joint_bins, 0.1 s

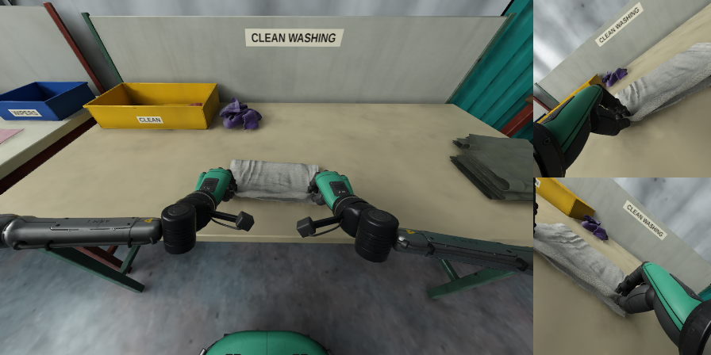R joints 70 66 -87 139 -4 -67 90, 484 -127 849, 47 10 -88, 88 7 48, 0, tips 15 38 125, 21 54 127, 4 52 126, -12 47 122, -28 49 109. L joints 89 57 -105 135 -2 -70 99, 496 99 846, 47 -10 -88, -88 7 -48, 0, tips 15 -37 125, 22 -52 126, 4 -51 126, -12 -47 122, -27 -49 109. Torso joints 185. Base. Head 0 34. Camera 173 0 1231, 70 0 -72, 0 -100 0

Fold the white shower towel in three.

128 128 128 129 128 128 128 0 128 128 128 128 128 128 128 128 128 128 128 128 128 128 128 128 128 128 129 128 127 128 0 128 128 128 128 128 128 128 128 128 128 128 128 128 128 128 128 127 128 128 128 128
